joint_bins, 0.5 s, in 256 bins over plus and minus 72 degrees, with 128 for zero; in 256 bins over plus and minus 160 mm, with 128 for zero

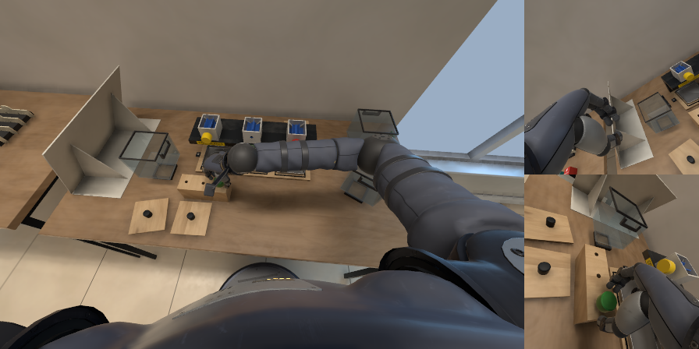R joints 59 20 -87 105 33 -61 47, 458 78 847, 1 3 -100, 71 70 3, 48, tips 15 15 124, 24 78 125, 7 79 125, -10 40 66, -22 39 60. L joints 125 106 -90 128 91 -72 15, 399 410 1177, 25 -4 -97, -95 16 -25, 16, tips 15 -31 124, 24 -62 125, 7 -62 125, -9 -40 66, -21 -39 60. Torso joints 710. Base. Camera 118 -11 1407, 52 -8 -85, -16 -99 0

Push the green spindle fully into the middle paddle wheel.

127 128 128 127 127 129 128 102 128 131 128 128 125 128 128 124 128 128 128 128 128 128 128 128 128 128 128 128 128 128 43 128 128 128 128 128 128 128 128 128 128 128 128 128 128 128 128 128 128 128
